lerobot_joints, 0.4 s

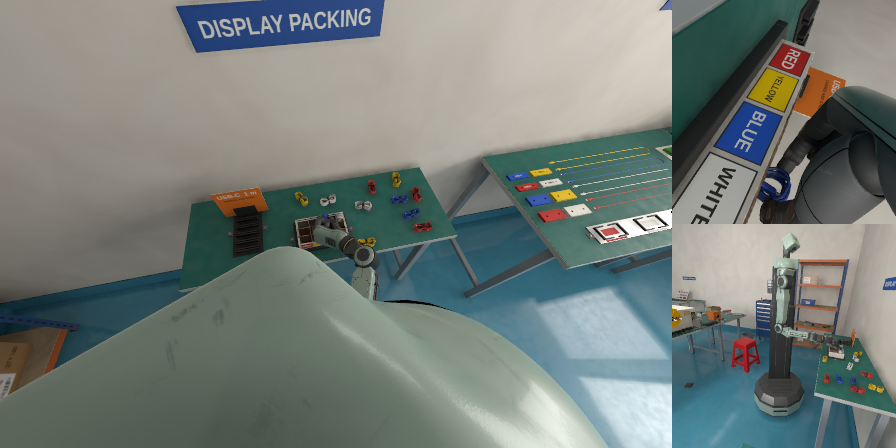R joints -46 -9 106 66 -57 -148, 298 469 848, 47 82 -34, -87 50 1, 16, tips 19 31 148, 20 79 150, 8 54 76, -13 52 67. Torso joints 632. Base. Head 56 59. Camera 69 56 1597, 29 43 -85, 83 -56 0
{"j1.pos": -45.6, "j2.pos": -9.1, "j3.pos": 106.2, "j4.pos": 66.5, "j5.pos": -57.4, "j6.pos": -148.2, "grip.pos": 14, "thumb_x.pos": 19.0, "thumb_y.pos": 31.2, "thumb_z.pos": 148.4, "index_x.pos": 20.4, "index_y.pos": 79.1, "index_z.pos": 149.8, "middle_x.pos": 8.1, "middle_y.pos": 53.8, "middle_z.pos": 75.6, "ring_x.pos": -13.3, "ring_y.pos": 52.1, "ring_z.pos": 67.5, "t1.pos": 632.3, "forward.pos": 0.0, "left.pos": 0.0, "turn_left.pos": 0.0, "pan.pos": 55.7, "tilt.pos": 58.7}

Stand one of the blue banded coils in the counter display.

{"j1.pos": -45.6, "j2.pos": -9.1, "j3.pos": 106.2, "j4.pos": 66.5, "j5.pos": -57.5, "j6.pos": -148.2, "grip.pos": 15, "thumb_x.pos": 19.0, "thumb_y.pos": 30.2, "thumb_z.pos": 148.4, "index_x.pos": 20.4, "index_y.pos": 80.3, "index_z.pos": 149.8, "middle_x.pos": 8.1, "middle_y.pos": 53.3, "middle_z.pos": 76.4, "ring_x.pos": -13.3, "ring_y.pos": 51.4, "ring_z.pos": 67.6, "t1.pos": 632.3, "forward.pos": -0.1, "left.pos": 0.0, "turn_left.pos": 0.0, "pan.pos": 55.6, "tilt.pos": 58.7}
